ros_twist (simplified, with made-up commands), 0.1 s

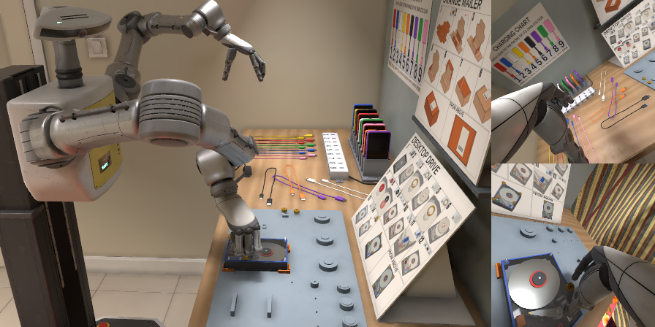R 511 -217 52, 1 -3 -100, 57 -82 3, 12, tips 16 31 122, 18 70 124, 7 47 80, -11 44 71. L 451 419 336, 0 0 -100, -100 0 0, 104, tips 9 10 133, 25 -112 135, 6 -113 135, -11 -113 131. Base. Camera 605 -1133 662, -9 92 -38, 100 9 -2

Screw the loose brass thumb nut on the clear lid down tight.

right_twist: {linear: {x: 0.008, y: -0.005, z: -0.004}, angular: {x: -0.03, y: 0.00, z: 2.18}}
right_gripper: {position: 0.012}
right_thumb: {thumb_x: 0.000, thumb_y: 0.000, thumb_z: 0.000}
right_index: {index_x: 0.000, index_y: 0.000, index_z: 0.000}
right_middle: {middle_x: 0.000, middle_y: 0.000, middle_z: 0.000}
right_ring: {ring_x: 0.000, ring_y: 0.000, ring_z: 0.000}
left_twist: {linear: {x: 0.000, y: 0.000, z: 0.000}, angular: {x: 0.00, y: 0.00, z: 0.00}}
left_gripper: {position: 0.104}
left_thumb: {thumb_x: 0.000, thumb_y: 0.000, thumb_z: 0.000}
left_index: {index_x: 0.000, index_y: 0.000, index_z: 0.000}
left_middle: {middle_x: 0.000, middle_y: 0.000, middle_z: 0.000}
left_ring: {ring_x: 0.000, ring_y: 0.000, ring_z: 0.000}
cmd_vel: {linear: {x: 0.000, y: 0.000}, angular: {z: 0.00}}
